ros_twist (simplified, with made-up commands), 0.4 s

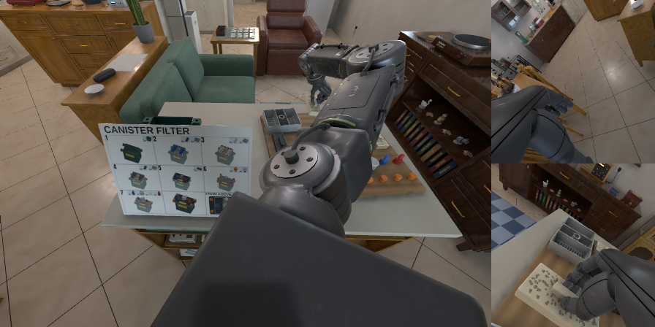R 134 -819 967, 18 -12 -98, -89 -45 -11, 7, tips 12 30 104, 20 49 105, 5 49 105, -9 36 47, -18 35 43. L 514 242 1244, 0 0 -100, -100 0 0, 81, tips 13 10 103, 18 -89 104, 3 -90 105, -11 -90 102, -24 -88 86. Base. Head -63 52. Camera 87 -69 1403, 28 -55 -78, -89 -45 0

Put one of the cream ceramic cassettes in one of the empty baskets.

right_twist: {linear: {x: 0.000, y: -0.001, z: -0.001}, angular: {x: 0.00, y: 0.00, z: 0.00}}
right_gripper: {position: 0.000}
right_thumb: {thumb_x: 0.000, thumb_y: 0.000, thumb_z: 0.000}
right_index: {index_x: 0.000, index_y: -0.004, index_z: 0.000}
right_middle: {middle_x: 0.000, middle_y: 0.000, middle_z: 0.000}
right_ring: {ring_x: 0.000, ring_y: 0.000, ring_z: 0.000}
right_little: {little_x: 0.000, little_y: 0.000, little_z: 0.000}
left_twist: {linear: {x: -0.001, y: -0.001, z: 0.001}, angular: {x: 0.00, y: 0.00, z: 0.00}}
left_gripper: {position: 0.081}
left_thumb: {thumb_x: 0.000, thumb_y: 0.000, thumb_z: 0.000}
left_index: {index_x: 0.000, index_y: 0.000, index_z: 0.000}
left_middle: {middle_x: 0.000, middle_y: 0.000, middle_z: 0.000}
left_ring: {ring_x: 0.000, ring_y: 0.000, ring_z: 0.000}
left_little: {little_x: 0.000, little_y: 0.000, little_z: 0.000}
cmd_vel: {linear: {x: -0.264, y: -0.140}, angular: {z: 0.118}}
head: {pan: 0.00, tilt: 0.00}
